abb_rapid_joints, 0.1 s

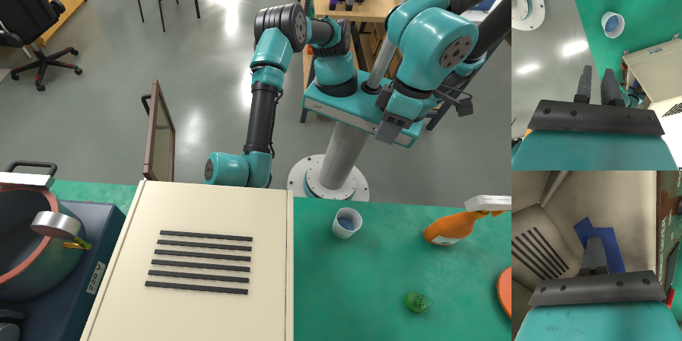R joints -7 58 70 -57 14 130, 924 -150 958, 71 14 -69, -68 -11 -72, 0. L joints -30 21 103 -26 59 134, 566 96 1156, 18 0 -98, 98 3 18, 19. Camera 1048 53 1587, -49 -28 -83, -51 86 0
T_ROB_R: MoveAbsJ [-7.2,58.2,69.7,-56.9,13.6,130.5], vmax, fine, tool0;
T_ROB_R: g_MoveTo 0.0;
T_ROB_L: MoveAbsJ [-29.9,21.2,103.0,-26.4,59.3,133.8], vmax, fine, tool0;
T_ROB_L: g_MoveTo 18.6;

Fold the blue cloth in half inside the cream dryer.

T_ROB_R: MoveAbsJ [-7.3,58.5,69.0,-55.3,13.3,127.9], vmax, fine, tool0;
T_ROB_R: g_MoveTo 0.2;
